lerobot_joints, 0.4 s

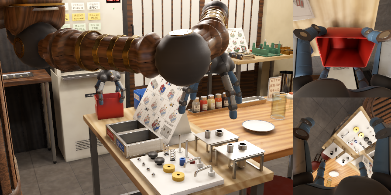R joints 66 90 -81 118 94 -98 -38, 588 -336 303, 0 0 -100, 0 100 0, 195, tips 0 -110 179, 109 0 179, 0 109 179, -109 0 179. L joints 89 77 -98 107 75 -85 57, 538 574 87, 1 0 -100, -80 -60 0, 143, tips 0 86 180, 79 9 179, -8 -77 180, -79 -9 179. Torso joints 323. Base. Camera -26 -1191 639, 39 87 -29, 91 -42 -2
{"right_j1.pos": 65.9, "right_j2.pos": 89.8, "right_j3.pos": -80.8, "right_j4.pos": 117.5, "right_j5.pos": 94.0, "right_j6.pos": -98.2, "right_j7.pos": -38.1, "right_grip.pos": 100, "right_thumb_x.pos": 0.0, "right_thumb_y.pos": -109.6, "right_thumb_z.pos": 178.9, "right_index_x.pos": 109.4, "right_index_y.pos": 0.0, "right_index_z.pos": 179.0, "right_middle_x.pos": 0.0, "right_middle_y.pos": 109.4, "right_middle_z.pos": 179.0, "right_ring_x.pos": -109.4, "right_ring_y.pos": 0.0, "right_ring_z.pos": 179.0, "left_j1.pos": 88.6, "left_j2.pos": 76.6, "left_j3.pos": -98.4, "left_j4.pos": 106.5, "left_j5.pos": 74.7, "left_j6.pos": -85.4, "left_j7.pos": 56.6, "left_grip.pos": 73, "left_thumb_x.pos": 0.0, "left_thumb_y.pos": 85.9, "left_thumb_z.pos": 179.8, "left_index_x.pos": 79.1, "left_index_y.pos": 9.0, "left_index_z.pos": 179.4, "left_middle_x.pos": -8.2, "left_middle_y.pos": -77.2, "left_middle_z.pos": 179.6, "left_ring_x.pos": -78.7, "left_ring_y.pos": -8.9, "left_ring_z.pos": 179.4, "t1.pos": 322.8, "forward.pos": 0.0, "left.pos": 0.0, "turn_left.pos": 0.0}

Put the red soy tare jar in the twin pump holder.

{"right_j1.pos": 66.0, "right_j2.pos": 89.8, "right_j3.pos": -80.8, "right_j4.pos": 117.5, "right_j5.pos": 94.0, "right_j6.pos": -98.2, "right_j7.pos": -38.1, "right_grip.pos": 100, "right_thumb_x.pos": 0.0, "right_thumb_y.pos": -109.6, "right_thumb_z.pos": 178.9, "right_index_x.pos": 109.4, "right_index_y.pos": 0.0, "right_index_z.pos": 179.0, "right_middle_x.pos": 0.0, "right_middle_y.pos": 109.4, "right_middle_z.pos": 179.0, "right_ring_x.pos": -109.4, "right_ring_y.pos": 0.0, "right_ring_z.pos": 179.0, "left_j1.pos": 87.7, "left_j2.pos": 79.0, "left_j3.pos": -96.4, "left_j4.pos": 111.0, "left_j5.pos": 77.0, "left_j6.pos": -88.0, "left_j7.pos": 61.8, "left_grip.pos": 66, "left_thumb_x.pos": 0.0, "left_thumb_y.pos": 60.9, "left_thumb_z.pos": 179.8, "left_index_x.pos": 41.2, "left_index_y.pos": -13.4, "left_index_z.pos": 174.4, "left_middle_x.pos": 9.7, "left_middle_y.pos": -41.3, "left_middle_z.pos": 174.6, "left_ring_x.pos": -41.8, "left_ring_y.pos": 16.3, "left_ring_z.pos": 173.5, "t1.pos": 322.7, "forward.pos": -0.1, "left.pos": 0.1, "turn_left.pos": 0.0}
